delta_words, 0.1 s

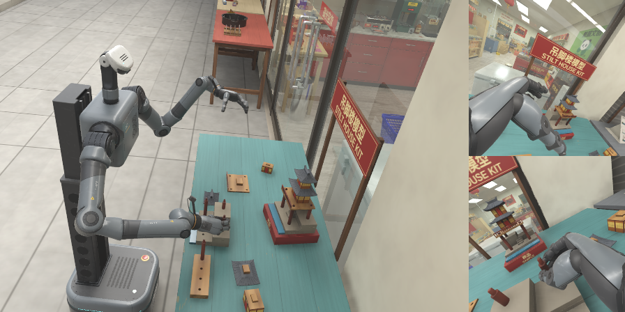R 82 1151 1229, 46 48 75, 85 0 -52, 10, tips 17 34 123, 25 60 124, 6 60 124, -13 42 57. L 99 854 1723, 21 41 -89, -98 13 -17, 96, tips 17 13 122, 29 -106 123, 6 -107 125, -18 -107 121. Base. Camera 1273, 6 55 83, 99 -11 0

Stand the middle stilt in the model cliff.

R down 4 close 10t502516494i499492497m500492496r500499500 B500500500
